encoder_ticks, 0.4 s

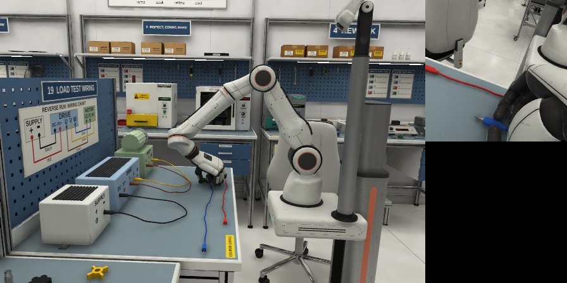R joints 2 24 109 -53 104 159, 438 -141 -3, 0 -38 -93, -100 -4 1, 1, tips 25 49 154, 26 82 156, 9 62 105, -14 57 94, -30 55 84. Torso joints 444. Base. Camera 357 1267 467, 6 -98 -19, -100 -6 2
2074,2324,3283,1446,3231,3856,1,25,49,154,26,82,156,9,62,105,-14,57,94,-30,55,84,444,0,0,2048

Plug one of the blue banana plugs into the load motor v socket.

2073,2327,3283,1446,3231,3856,0,25,57,151,27,73,152,9,62,103,-14,58,93,-30,56,83,444,0,0,2048
